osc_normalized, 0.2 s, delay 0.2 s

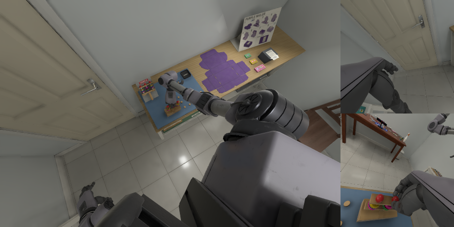R 361 -376 985, 0 -1 -100, -53 85 -1, 10, tips 15 36 124, 22 61 125, 5 60 125, -11 40 63, -27 37 57. L 390 290 1165, 0 0 -100, -100 0 0, 96, tips 15 12 123, 26 -105 124, 5 -106 125, -16 -106 122, -40 -102 103. Base. Camera 187 -45 1861, 16 -27 -95, -86 -51 0

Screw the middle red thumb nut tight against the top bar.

[0.000, 0.002, -0.001, -0.004, 0.003, -0.660, 1.00, 0.002, 0.012, -0.007, 0.000, -0.007, -0.002, 0.000, -0.008, -0.003, 0.000, 0.000, -0.008, 0.000, 0.000, -0.007, 0.000, 0.000, 0.000, 0.000, 0.000, 0.000, -1.00, 0.000, 0.000, 0.000, 0.000, 0.000, 0.000, 0.000, 0.000, 0.000, 0.000, 0.000, 0.000, 0.000, 0.000, 0.000, 0.000, 0.000, 0.000]
